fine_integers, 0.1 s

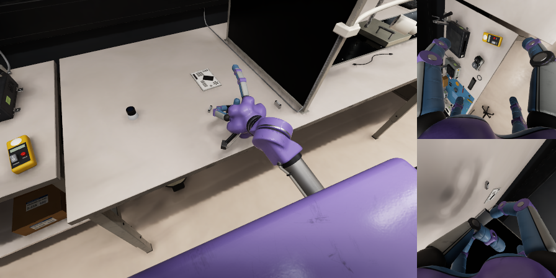R 559 -307 81, 90 -4 -43, 42 -21 88, 84, tips 0 35 122, 25 -1 166, 0 138 162, -25 -1 166. L 474 416 362, 54 19 -82, -18 -93 -33, 195, tips 0 110 179, 110 0 179, 0 -110 179, -110 0 179. Camera 89 -28 601, 56 -23 -80, -38 -93 0
55872,-30712,8132,17256,13586,10476,8377,0,3459,12174,2486,-95,16577,0,13796,16164,-2475,-86,16568,47389,41589,36168,-27332,3876,-7616,19540,0,10977,17882,10985,0,17878,0,-10986,17877,-10986,1,17877

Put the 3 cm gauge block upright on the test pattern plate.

53384,-31565,8349,16233,12974,11034,8366,0,3448,12158,1804,-64,16180,0,13919,16083,-1801,-60,16173,47342,41629,36154,-27314,3855,-7584,19540,0,10979,17881,10987,0,17877,0,-10987,17877,-10987,1,17877
